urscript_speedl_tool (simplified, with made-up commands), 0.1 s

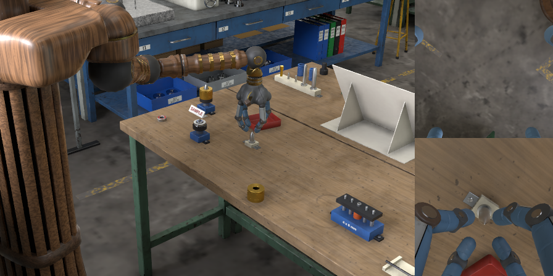R 175 1007 2051, 0 100 0, -48 0 88, 41, tips 0 -30 179, 30 0 179, 0 30 179, -30 0 179. L -720 803 2281, 10 99 11, 51 5 -86, 195, tips 0 110 179, 110 0 179, 0 -110 179, -110 0 179. Base. Camera 1094, 0 46 89, 100 0 0

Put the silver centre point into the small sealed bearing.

right: speedl(in_tool([-0.004, 0.002, 0.141, 0.00, 0.00, 0.00]), a=5)
right: rq_move(202)
right: set_thumb([0.000, 0.000, 0.000])
right: set_index([0.000, 0.000, 0.000])
right: set_middle([0.000, 0.000, 0.000])
right: set_ring([0.000, 0.000, 0.000])
left: speedl(in_tool([0.000, 0.000, 0.000, 0.00, 0.00, 0.00]), a=5)
left: rq_move(0)
left: set_thumb([0.000, 0.000, 0.000])
left: set_index([0.000, 0.000, 0.000])
left: set_middle([0.000, 0.000, 0.000])
left: set_ring([0.000, 0.000, 0.000])
set_base([0.000, 0.000, 0.00])
